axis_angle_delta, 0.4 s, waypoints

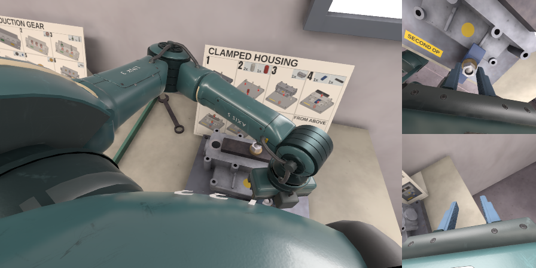R 452 -296 1053, 70 7 -71, 9 -100 -1, 47. L 310 24 964, 0 0 -100, 67 -74 0, 33. Base. Head 38 52. Camera 88 46 1419, 49 38 -79, 62 -79 0

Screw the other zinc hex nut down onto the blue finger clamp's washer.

right position: 0.0 0.0 0.0
left position: 0.0 0.0 -0.1; rotation: 0.01 -0.02 -1.00 11.9; gripper: 0.0
base: 0.0 0.0 0.0
